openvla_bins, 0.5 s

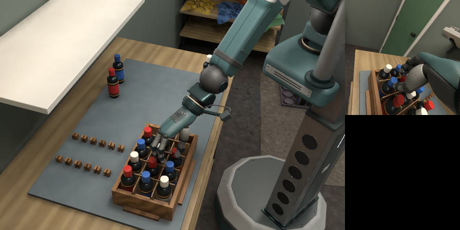R -7 111 922, -12 87 48, -86 14 -48, 33, tips 15 23 125, 22 71 126, 4 70 125. Base. Camera 1690, 4 -73 -69

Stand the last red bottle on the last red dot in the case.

90 72 179 113 165 154 87 128 128 128 128 128 128 128 128 128 128 128 128
